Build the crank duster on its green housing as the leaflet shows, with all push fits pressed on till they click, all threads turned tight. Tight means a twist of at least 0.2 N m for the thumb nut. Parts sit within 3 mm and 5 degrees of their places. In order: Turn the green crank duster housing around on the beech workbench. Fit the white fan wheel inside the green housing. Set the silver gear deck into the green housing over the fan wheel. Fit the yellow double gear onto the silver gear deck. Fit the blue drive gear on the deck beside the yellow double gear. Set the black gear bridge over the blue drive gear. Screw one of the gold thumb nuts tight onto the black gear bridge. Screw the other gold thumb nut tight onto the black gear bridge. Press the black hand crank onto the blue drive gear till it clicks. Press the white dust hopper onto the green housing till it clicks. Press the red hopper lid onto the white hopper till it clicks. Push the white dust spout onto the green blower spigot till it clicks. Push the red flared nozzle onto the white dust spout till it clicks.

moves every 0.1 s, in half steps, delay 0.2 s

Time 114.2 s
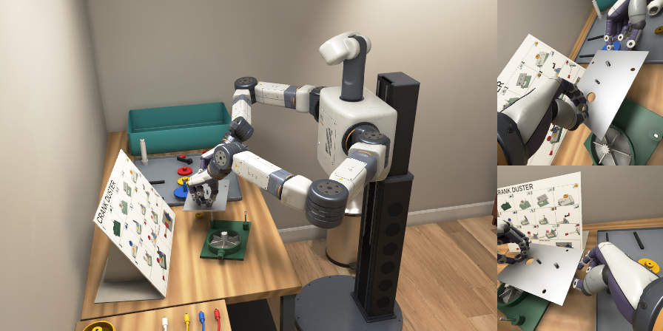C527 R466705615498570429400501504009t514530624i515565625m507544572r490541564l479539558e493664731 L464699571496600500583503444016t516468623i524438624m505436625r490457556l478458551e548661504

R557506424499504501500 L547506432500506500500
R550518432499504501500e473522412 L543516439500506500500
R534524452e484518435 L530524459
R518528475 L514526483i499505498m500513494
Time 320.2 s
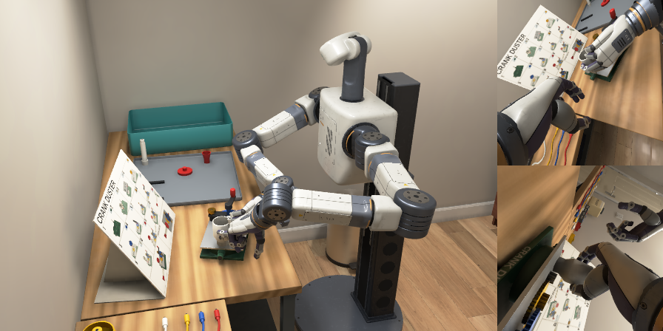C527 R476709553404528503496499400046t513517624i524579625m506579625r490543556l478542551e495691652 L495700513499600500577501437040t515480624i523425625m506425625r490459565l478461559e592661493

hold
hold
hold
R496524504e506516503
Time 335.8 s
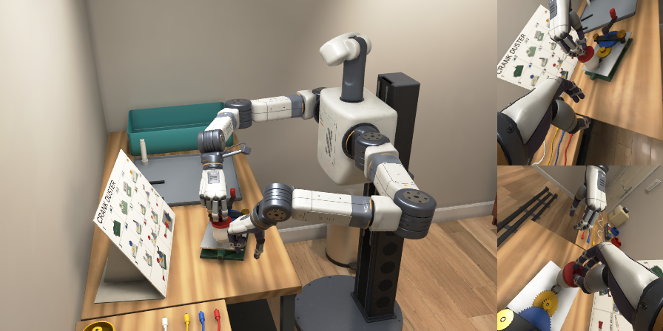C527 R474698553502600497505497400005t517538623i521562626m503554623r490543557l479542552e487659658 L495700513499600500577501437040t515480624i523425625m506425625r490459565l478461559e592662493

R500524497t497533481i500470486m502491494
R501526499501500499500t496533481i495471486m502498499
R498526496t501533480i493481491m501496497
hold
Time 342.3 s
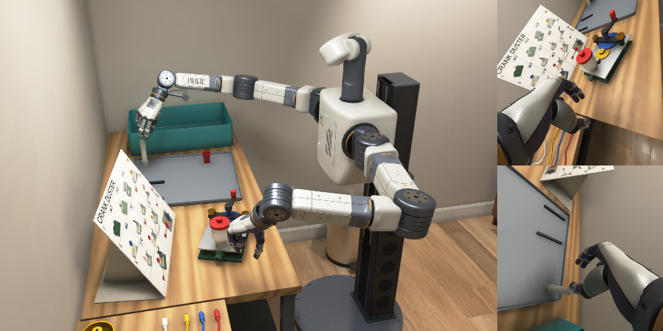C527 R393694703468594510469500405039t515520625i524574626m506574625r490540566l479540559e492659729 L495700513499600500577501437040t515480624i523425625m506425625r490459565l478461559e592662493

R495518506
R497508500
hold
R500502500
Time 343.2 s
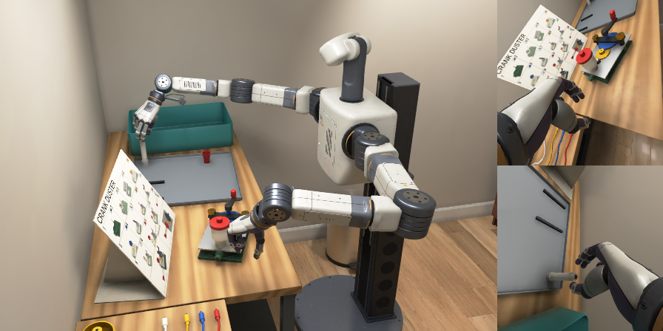C527 R390698708468594511468500405039t515520625i524574626m506574625r490540566l479540559e491660727 L495700513500600500577501437040t515480624i523425625m506425625r490459565l478461559e592662493

R487536505
R485538505t500505500i500494500m500495500
R487536502
R490528502t500505500i500494500m500495500
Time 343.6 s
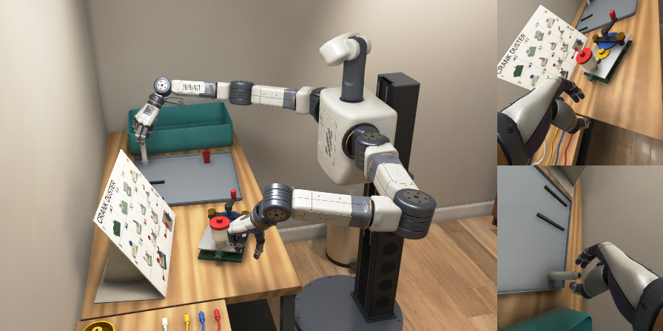C527 R388704708468594511468500405039t515520625i524574626m506574625r490540566l479540559e488663722 L495700513500600500577500437040t515480624i523425625m506425625r490459565l478461559e592662493

R494514503i500498499m500499499
Rt500507499i500496499m500497499r500500499l500500499
R500500500t500502500i500498500m500499500r500500499l500499500
Rt500505499i500496500m500497500r500500498l500500499
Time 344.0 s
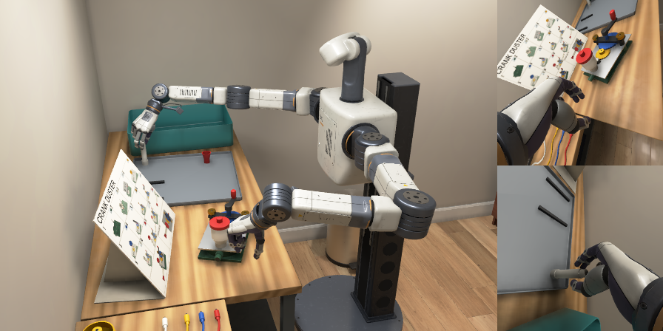C527 R386709709468594511468500405027t515525625i524567625m506569625r490540566l479540559e487664718 L494700513500600500577500437040t515480624i523425625m506425625r490459565l478461559e592662493

Rt500503500i500496500m500496500r500500501l500500501
Rt500504500i500495500m500496500r500500501
R500500500i500496500m500496500
Rt500498500i500501500m500496500
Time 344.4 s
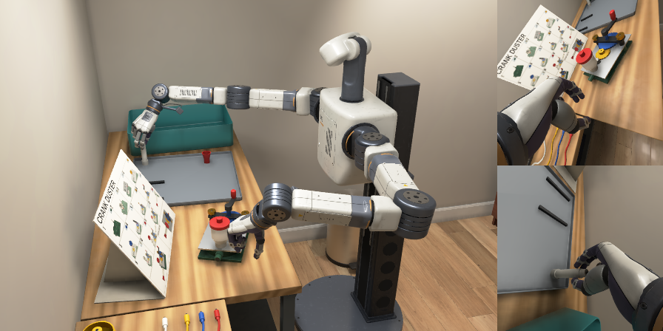C527 R386709709468594511468500405018t515530624i524563625m506565625r490540565l479539559e487664718 L495700513500600500577501437040t515480624i523425625m506425625r490459565l478461559e592662493

Rm500496501
Rm500496501
Rm500495500
hold
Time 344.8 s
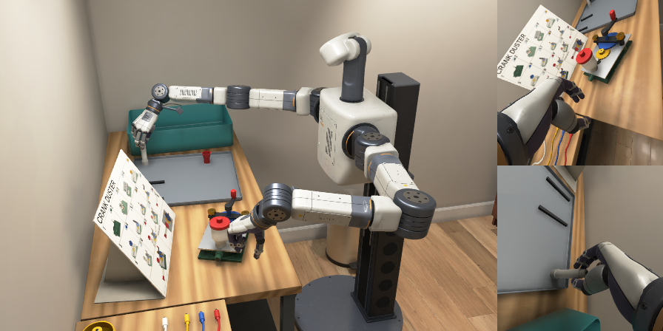C527 R386709709468594511468500405018t515529624i524563625m506560626r490540566l478539560e487664718 L495700513499600500577501437040t515480624i523425625m506425625r490459565l478461559e592662493

Rt500505499i500498499m500498498
Rt500508498i500497499r500500497l500500497
Rm500499499l501500497
Rt500505499m500497499r500500497
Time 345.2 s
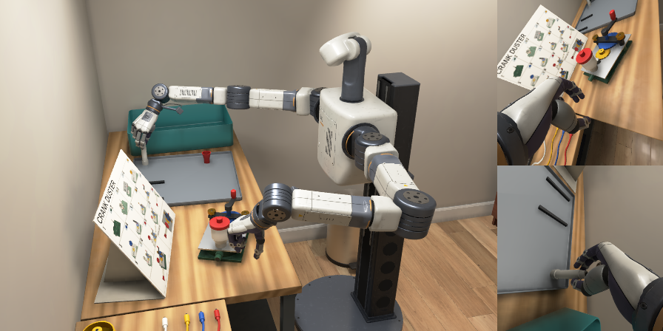C527 R386709709468594511468500405016t515529624i524562625m506558625r490540566l478539560e487664718 L495700513499600500577501437040t515480624i523425625m506425625r490459565l478461559e592662493

Ri499498500r500500497l501501498
Rt500506499i499497500m500495498l500500498
R500498500t500507498i499497499r500500497l500500498
R500486500r500500497l500500498
R501470499t500508498i500497499m500495498l500501498
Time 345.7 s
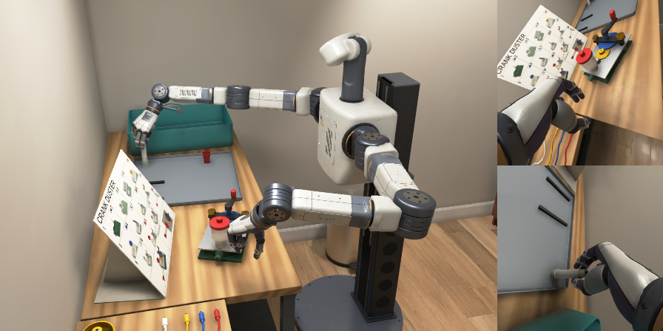C527 R386709709468594511467500405014t515531624i523561625m506559625r490540561l479540555e487664718 L495700513499600500577501437040t515480624i523425625m506425625r490459565l478461559e592662493

R512456492r500501497l500501498
R528448488l500501498
R541444486e537482575
R546444480e538476568
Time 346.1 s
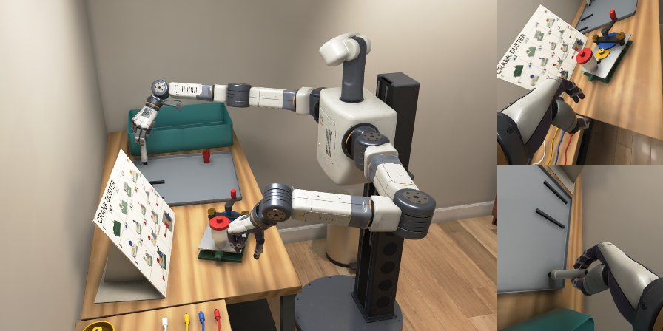C527 R388702708468594511468500405014t515531624i524561625m507559625r490541558l478541553e490662725 L494700513500600500577501437040t515480624i523425625m506425625r490459565l478461559e592662493

R539456482m499495498r499501499l500501499e526486546
R528468485e518490528
R514486491499500499500
Rr500502499
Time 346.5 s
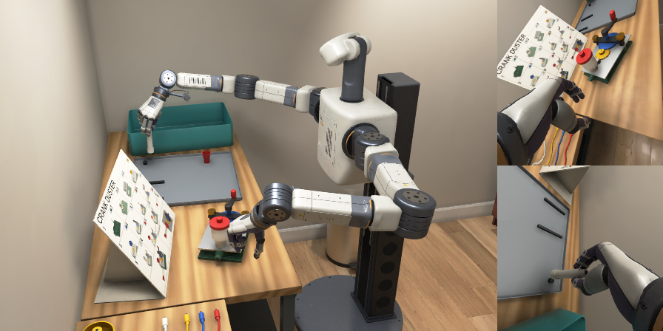C527 R397691704467594511467500405014t515531624i524561625m506559625r490541557l478542551e496658736 L495700513499600500577501437040t515480624i523425625m506425625r490459565l478461559e592662493

R500500500
hold
B500501500
B500509500
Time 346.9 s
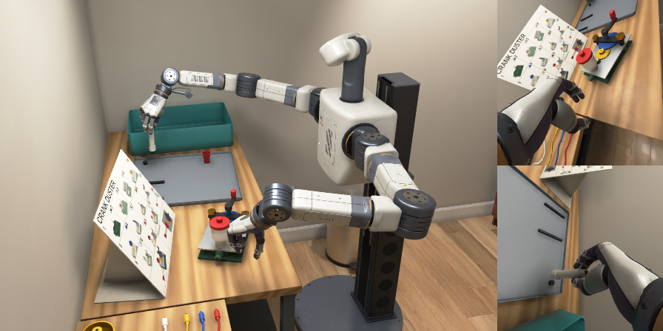C527 R398690703468594511467500406013t515531624i524561625m506558625r490543556l478542551e496658737 L495700513500600500577500437040t515480624i523425625m506425625r490459565l478461559e592662493

B500523500
B500538500
B500549500
B500555500
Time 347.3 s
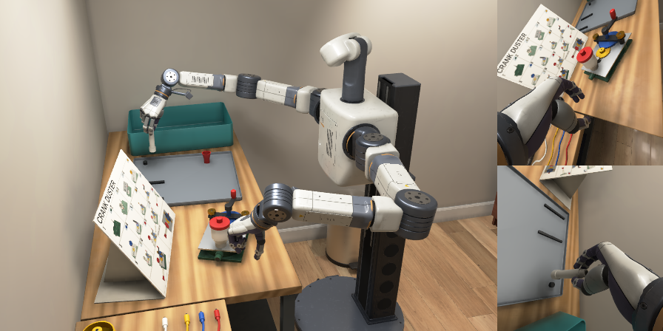C527 R399691699468594510467499406013t515531624i524561625m506558625r490543556l478542551e498658728 L495700508500600500577500437040t515480624i523425625m506425625r490459565l478461559e594662485

B500555500
B500549500
B501537500
B501522500
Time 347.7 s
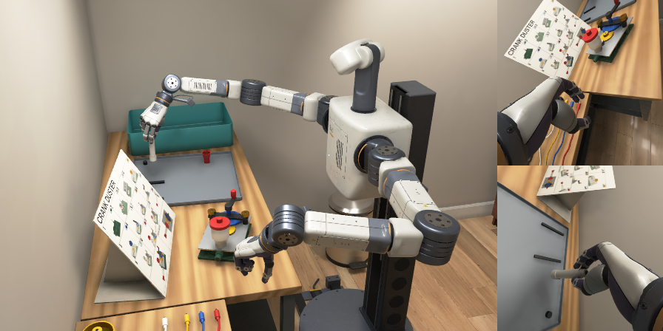C527 R403690674468594511467500405013t515531624i524561625m506558625r490543556l478542551e502658705 L500700483499600500577501437040t515480624i523425625m506425625r490459565l478461559e598662462

hold
hold
hold
hold
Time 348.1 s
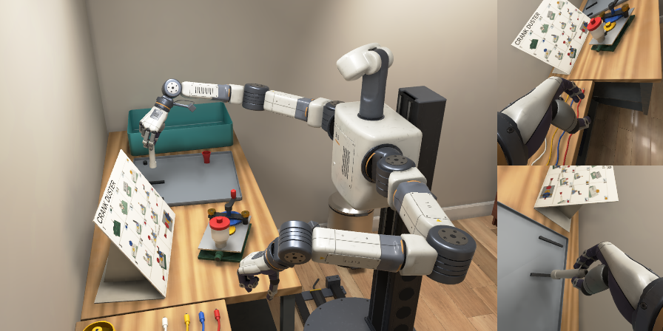C527 R405690666468594511467500406013t515531624i524561625m506558625r490543556l478542551e503658700 L502701475499600501577501437040t515480624i523425625m506425625r490459565l478461559e599662456

hold
hold
hold
Rt499507499i499496499m500496499
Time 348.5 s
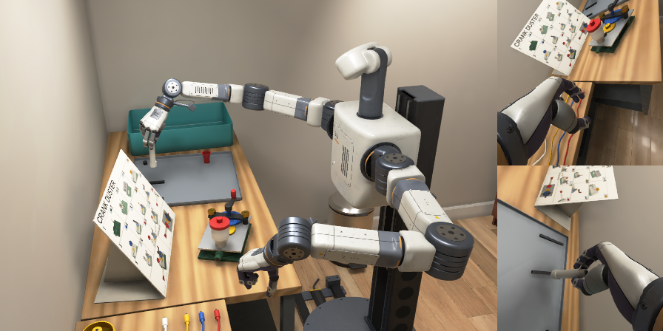C527 R405690666468594511467500406013t515531624i524561625m506558625r490543556l478542551e503658700 L501700476500600500577501437040t515480624i523425625m506425625r490459565l478461559e599662457

hold
hold
R504486493
R509468484
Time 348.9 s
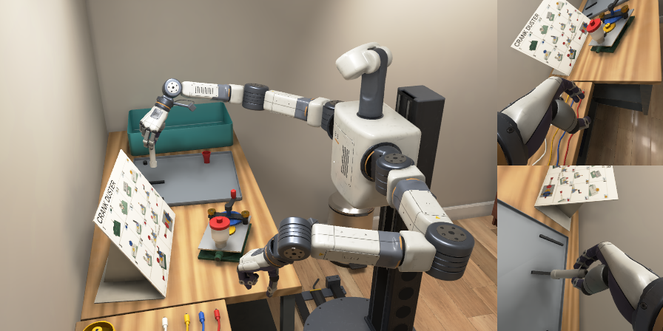C527 R405690667468594511467500406014t515531624i523561625m506559626r490543556l478542551e503658700 L501700476500600500577500437040t515480624i523425625m506425625r490459565l478461559e599662457

R516446474
R521430465
R528420455
R533420444
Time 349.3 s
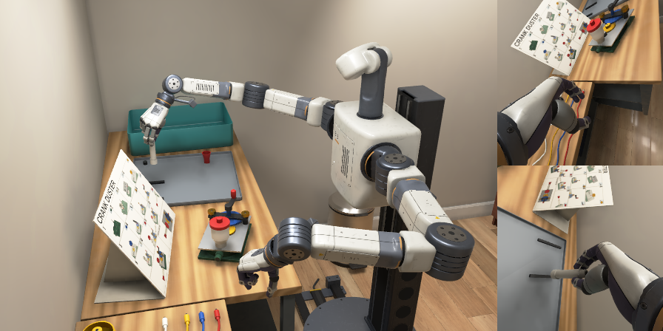C527 R407682663468594511467500406014t515531624i523561625m506559626r490543556l478542551e504654700 L501700476500600500577500437040t515480624i523425625m506425625r490459565l478461559e599662457

R540430433e501464496
R545442425e506464497
R549458418
R552472412
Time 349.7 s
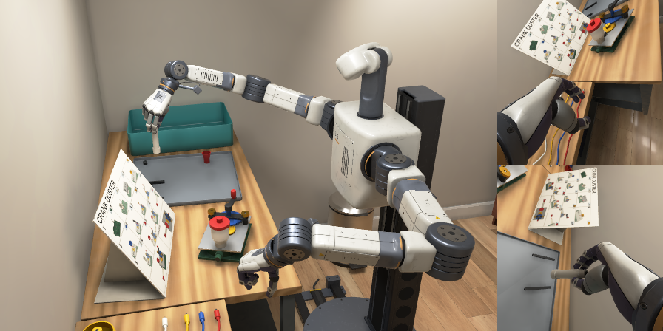C527 R415666650468594511467500406014t515531624i523561625m506559626r490543556l478542551e505647700 L501700476500600500577500437040t515480624i523425625m506425625r490459565l478461559e599662457

R555488409
R555500409
R555506409e492488485
R555508406e492486482
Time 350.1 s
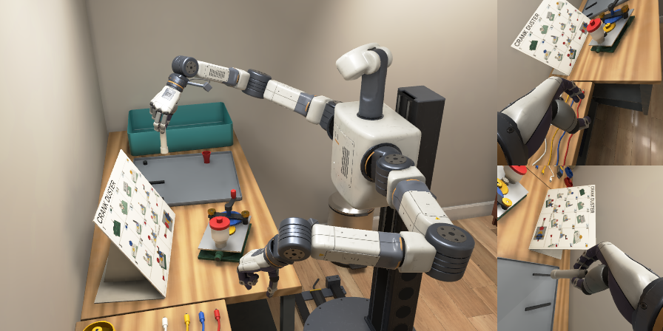C527 R426661631468594511467500406014t515531624i523561625m506559626r490543556l478542551e504644698 L502700476499600500577501437040t515480624i523425625m506425625r490459565l478461559e599662457

R555508409e488486475
R555508409e486484468
R555508409
R556508407
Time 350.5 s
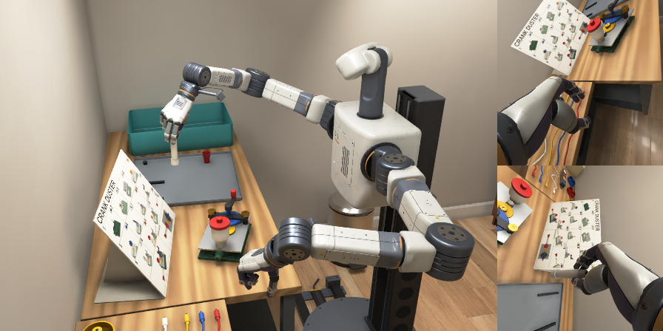C527 R437663611468594511467500406014t515531624i523561625m506559626r490543556l478542551e502641692 L502700476500600500577500437040t515480624i523425625m506425625r490459565l478461559e599662457

R556508407
R556508407
R553508410e484480441
R555508409e486476435
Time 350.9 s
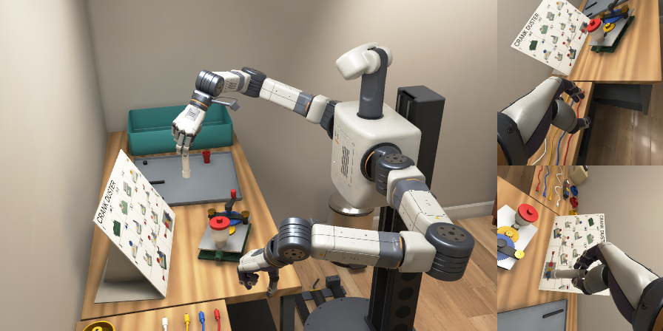C527 R449665591468594511467500406014t515531624i523561625m506559626r490543556l478542551e498638682 L502700476500600500577500437040t515480624i523425625m506425625r490459565l478461559e599662457

R555508409e489476430
R555510409
R555508409
R556508407
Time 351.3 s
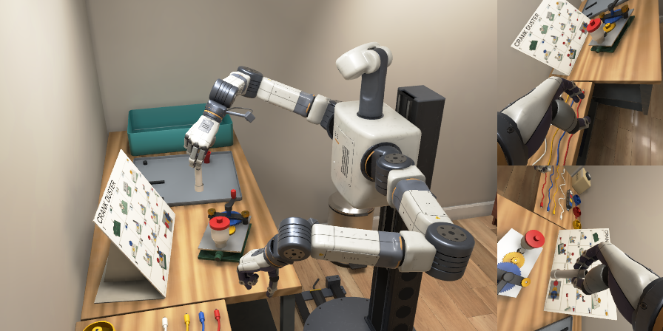C527 R461667571468594511467500406014t515531624i523561625m506559626r490543556l478542551e495633667 L502700476500600500577500437040t515480624i523425625m506425625r490459565l478461559e599662457

R555510409
R553514410e505486415
R552524412
R551534413
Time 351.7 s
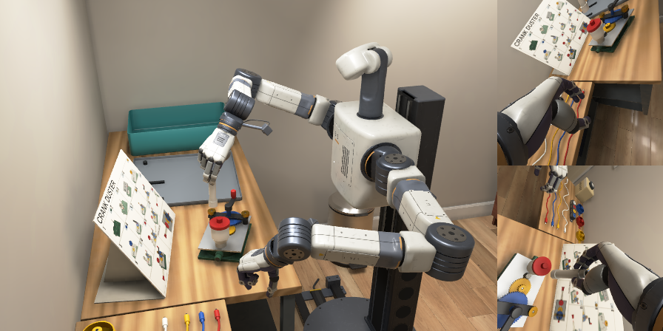C527 R473669551468594511467500406014t515531624i523561625m506559626r490543556l478542551e495631649 L502700476500600500577500437040t515480624i523425625m506425625r490459565l478461559e599662457

R548550422
R543564428
R536576438
R531588449t501508498e499558442
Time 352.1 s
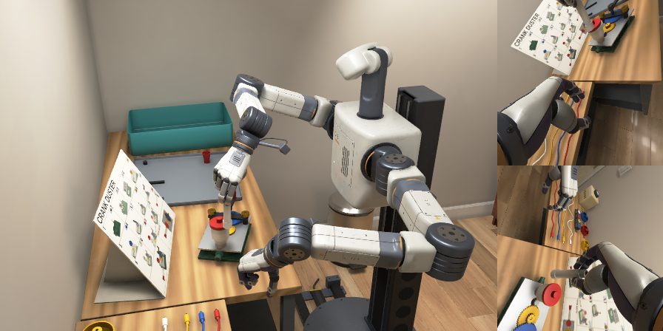C527 R483677533468594511467500406014t515531624i523561625m506559626r490543556l478542551e496633632 L502700476500600500577500437040t515480624i523425625m506425625r490459565l478461559e599662457

R527592457e498568449
R524592462e498582455
R519580471e500570467
R512566481e501562479
